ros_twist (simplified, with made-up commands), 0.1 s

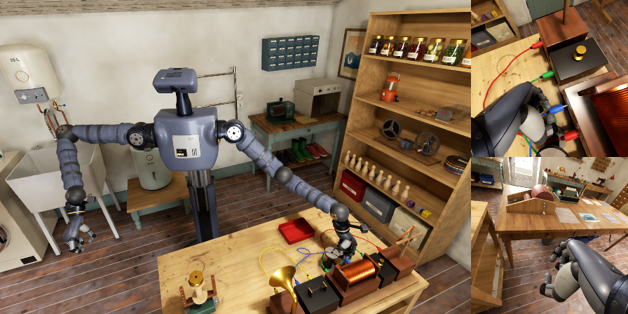R 439 -400 1002, 10 35 -93, 97 -26 0, 14, tips 17 26 106, 18 67 108, 6 44 74, -10 40 66, -21 39 60. L 466 675 889, 48 -31 -82, 34 -80 50, 3, tips 18 -32 106, 19 -56 107, 6 -44 73, -10 -40 65, -21 -39 59. Base. Camera 1118 235 1798, -86 -1 -50, 2 100 -4

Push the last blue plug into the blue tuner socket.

right_twist: {linear: {x: 0.000, y: 0.000, z: 0.000}, angular: {x: 0.00, y: 0.00, z: 0.00}}
right_gripper: {position: 0.014}
right_thumb: {thumb_x: 0.000, thumb_y: 0.000, thumb_z: 0.000}
right_index: {index_x: 0.000, index_y: 0.000, index_z: 0.000}
right_middle: {middle_x: 0.000, middle_y: 0.000, middle_z: 0.000}
right_ring: {ring_x: 0.000, ring_y: 0.000, ring_z: 0.000}
right_little: {little_x: 0.000, little_y: 0.000, little_z: 0.000}
left_twist: {linear: {x: 0.029, y: 0.012, z: 0.003}, angular: {x: 0.00, y: 0.00, z: 0.00}}
left_gripper: {position: 0.000}
left_thumb: {thumb_x: 0.000, thumb_y: -0.003, thumb_z: -0.010}
left_index: {index_x: 0.000, index_y: 0.000, index_z: 0.000}
left_middle: {middle_x: 0.000, middle_y: -0.001, middle_z: -0.012}
left_ring: {ring_x: 0.000, ring_y: 0.000, ring_z: -0.012}
left_little: {little_x: 0.000, little_y: 0.000, little_z: 0.000}
cmd_vel: {linear: {x: -0.001, y: 0.000}, angular: {z: 0.01}}
